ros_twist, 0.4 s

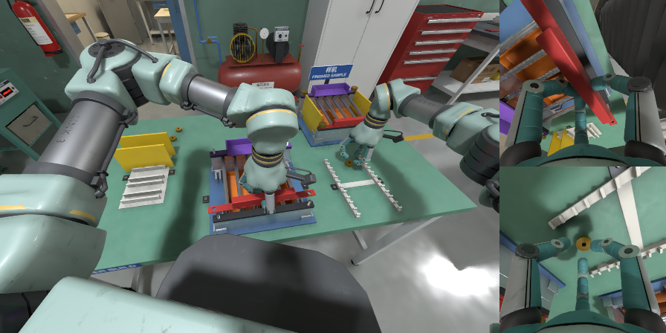R 647 -270 844, 0 1 -100, -77 64 1, 33, tips 0 -30 145, 19 11 144, -19 11 144. L 356 30 929, 0 1 -100, -92 -38 0, 14, tips 0 20 133, 8 -9 129, -8 -9 129. Base. Camera 104 13 1334, 65 13 -75, 19 -98 0

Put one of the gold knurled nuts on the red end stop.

right_twist: {linear: {x: 0.000, y: 0.002, z: 0.001}, angular: {x: 0.00, y: 0.00, z: 0.00}}
right_gripper: {position: 0.043}
right_thumb: {thumb_x: 0.000, thumb_y: 0.004, thumb_z: -0.001}
right_index: {index_x: 0.004, index_y: 0.003, index_z: -0.001}
right_middle: {middle_x: -0.005, middle_y: 0.002, middle_z: -0.001}
left_twist: {linear: {x: -0.002, y: 0.000, z: -0.005}, angular: {x: -0.01, y: 0.01, z: -0.02}}
left_gripper: {position: 0.000}
left_thumb: {thumb_x: 0.000, thumb_y: 0.000, thumb_z: 0.000}
left_index: {index_x: 0.003, index_y: 0.003, index_z: 0.003}
left_middle: {middle_x: 0.000, middle_y: -0.002, middle_z: 0.000}
cmd_vel: {linear: {x: 0.000, y: 0.000}, angular: {z: 0.000}}
